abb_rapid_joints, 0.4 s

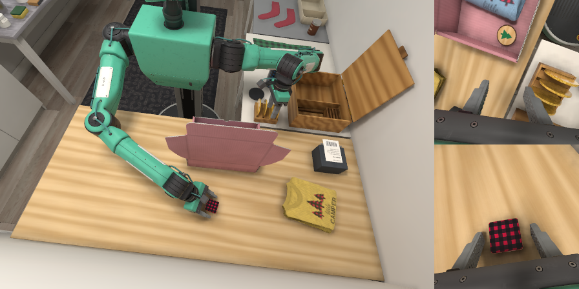R joints 80 -4 -88 59 -86 49 -22, 678 249 20, 12 63 -76, 98 -20 -1, 74. L joints 116 109 -80 141 106 -109 -45, 278 454 195, 17 0 -99, -97 -17 -17, 56. Torso joints 512. Base. Camera 839 234 888, -46 1 -89, -12 99 7
T_ROB_R: MoveAbsJ [80.0,-3.9,-87.8,58.6,-86.1,49.0,-21.5], vmax, fine, tool0;
T_ROB_R: g_MoveTo 74.3;
T_ROB_L: MoveAbsJ [115.6,108.8,-80.4,141.4,106.3,-109.1,-45.3], vmax, fine, tool0;
T_ROB_L: g_MoveTo 56.2;
Set_torso [511.6];
Set_base [0.0,0.0,0.0];

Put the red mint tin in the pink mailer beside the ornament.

T_ROB_R: MoveAbsJ [79.9,-3.7,-87.8,58.9,-86.2,48.7,-21.5], vmax, fine, tool0;
T_ROB_R: g_MoveTo 63.2;
Set_base [0.2,0.0,0.0];
